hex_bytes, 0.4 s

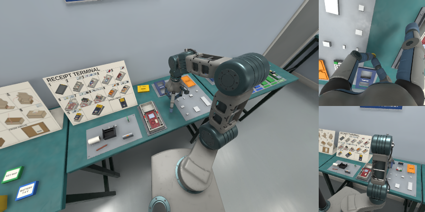R 90 564 484, 1 100 0, -99 0 17, 1, tips 0 -9 157, 112 0 148, 0 11 158, -111 0 148. Base. Camera 637, 0 81 59, 100 0 0

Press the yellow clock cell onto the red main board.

A9A95E7F180581BB95FFF800800800800800800800800800800800800800800800
